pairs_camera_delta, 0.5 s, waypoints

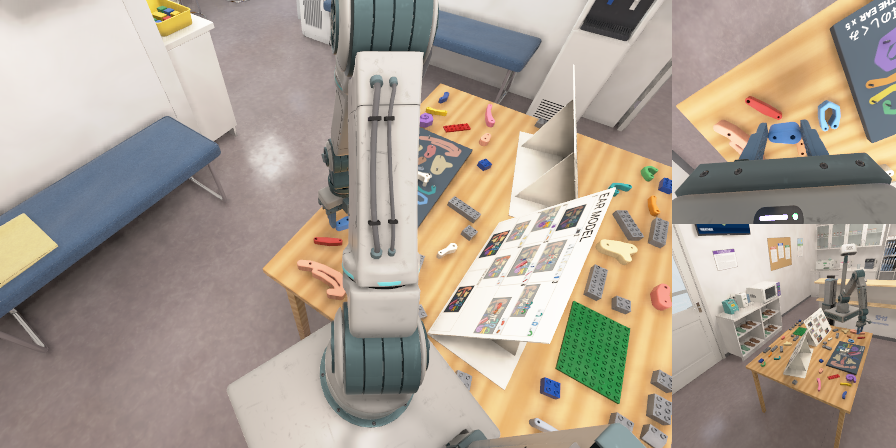R 16 -14 865, 0 59 81, 86 -41 30, 46. Base. Head -32 54. Camera 793, 0 -58 -81

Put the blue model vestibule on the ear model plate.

position x=+110 y=-79 z=+59 rotation rx=+0.1 ry=+25.4 rz=+34.1 grip=-10 | base forward=+0 left=+0 turn_left=+0.0 | head pan=+0.1 tilt=+0.0
